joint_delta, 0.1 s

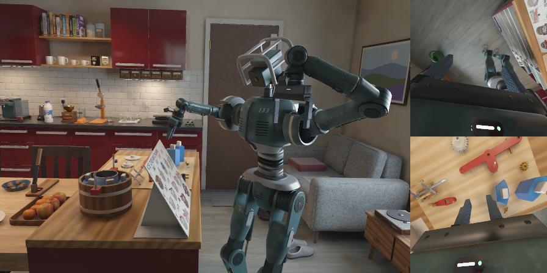R joints 103 129 -90 129 -108 89 50, 213 -566 207, 23 -30 -93, -79 -61 0, 34. L joints 155 67 -117 108 -56 115 -137, 322 339 424, 0 0 -100, 0 -100 0, 110. Torso joints 479. Base. Camera 1154 917 564, -62 -76 -20, -78 63 3

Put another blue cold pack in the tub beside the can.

R511576490473486468416500 L499502499503498498500500 T503 B500500500
